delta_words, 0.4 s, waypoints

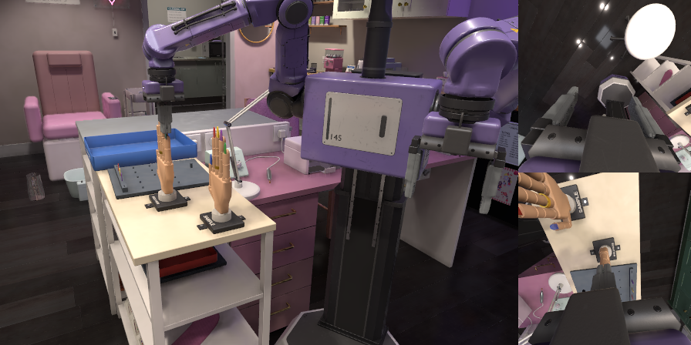R -241 242 977, 0 100 0, -88 0 -48, 1. L 294 230 537, 0 100 0, -86 0 51, 94. Base. Camera 475, 1 35 94, 100 -2 0

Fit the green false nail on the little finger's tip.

R left 1 down 7 away 1 tipaway 0 open 1 L left 1 B500500500
